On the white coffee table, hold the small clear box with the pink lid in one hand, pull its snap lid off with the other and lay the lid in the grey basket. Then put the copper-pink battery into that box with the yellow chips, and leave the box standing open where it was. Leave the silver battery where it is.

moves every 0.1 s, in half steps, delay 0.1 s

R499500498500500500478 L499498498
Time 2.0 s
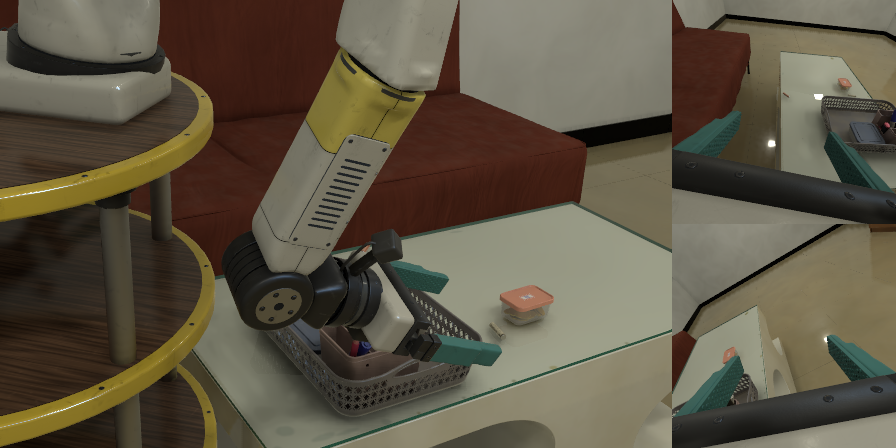C525 R548625452580538546540523411110e522516418 L414613578579546540540510409110e280551530

R505502516497496502500
R513504543491490508500
R525508571482486513500
R530512589477482516500
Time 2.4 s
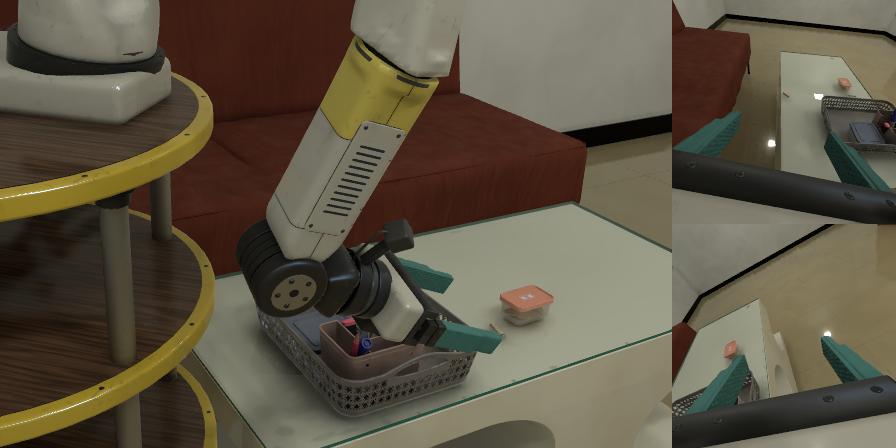C525 R551626461575546548544518412088e527512426 L414613577579546540540510409110e280551530

R531514598477480516500
R532516599478480517500
R532518599478482517500
R533518597478484515500
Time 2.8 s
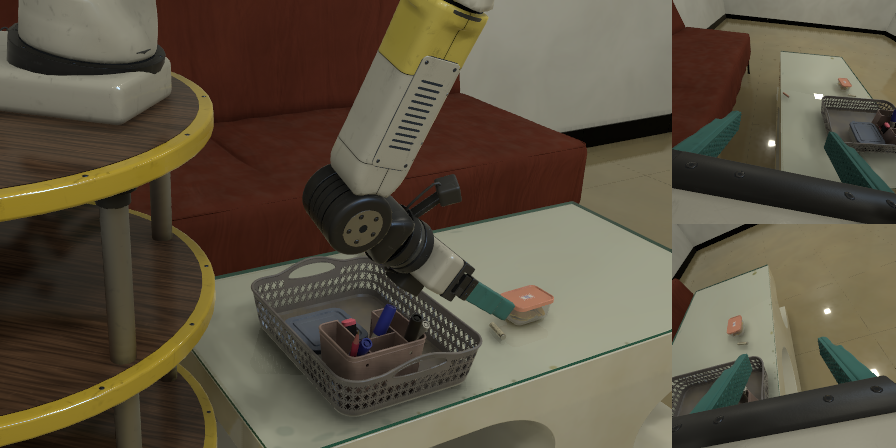C525 R558630483562562548555510417088e535502449 L414613578579546540540510409110e280551530

R532520595480486514500
R532524595482486513500e512480597
R533526594484488512500e507490593
R533530594485492511500e505498594
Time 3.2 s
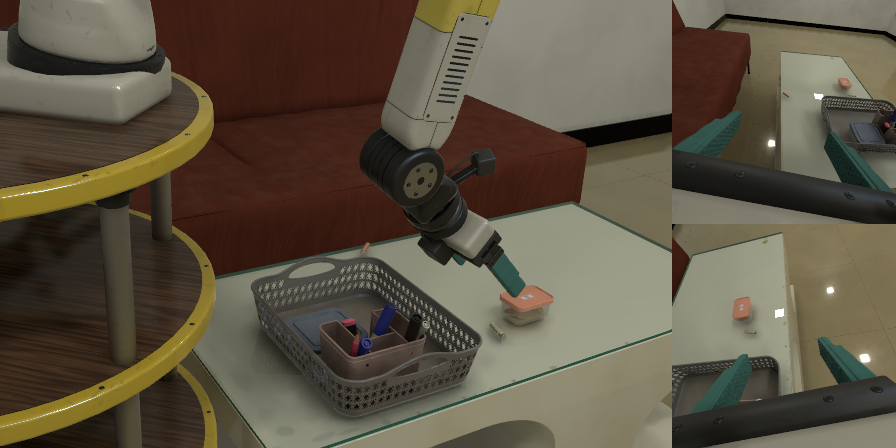C525 R565635504550574545563504423088e538498470 L414613577579546540540510409110e280551530

R533532594487494510500e503508590
R532534592488494507500e501516587
R533536589490496506500
R535538588491498505500
